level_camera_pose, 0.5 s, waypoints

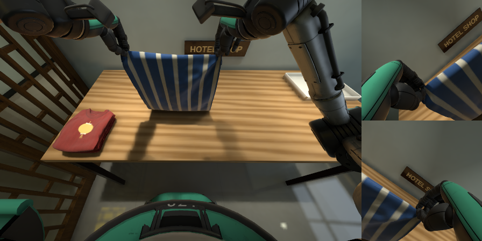R 116 172 381, -1 93 36, -1 -36 93, 0, tips 17 49 120, 20 60 126, 3 55 124, -12 52 122, -27 54 110. L -171 171 384, 7 93 36, -18 37 -91, 0, tips 13 -48 121, 17 -59 126, 3 -53 124, -13 -49 122, -27 -51 109. Base. Head 0 48. Camera 1325, 0 80 60, 100 0 0
R529543345499593536499464593000t500500500i500500500m500500500r500500500l500500500 L457543346507593536482537409000t500500500i500500500m500500500r500500500l500500500 B500500500 E500500

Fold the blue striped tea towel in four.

R529553331500598519499481598000t502518490i499482493m501494497 L457553332504598519481520404000t505480489i503522491m501506497
